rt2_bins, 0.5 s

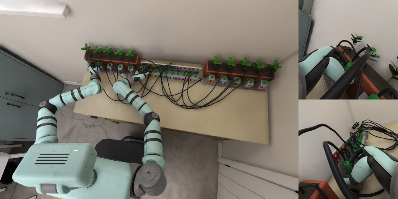R 667 -64 65, 93 -11 -34, -9 -99 7, 12, tips 14 21 90, 14 56 91, 6 36 62. L 667 250 80, 93 -25 -27, -27 -96 -2, 11, tips 15 -23 91, 15 -56 92, 6 -36 59. Base. Camera 229 -266 940, 25 15 -96, 17 -98 -10

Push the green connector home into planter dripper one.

0 127 127 139 128 128 128 216 128 130 128 128 129 128 128 128 128 127 127 139 128 128 128 222 128 128 128 128 128 128 127 128 128 128 128 128
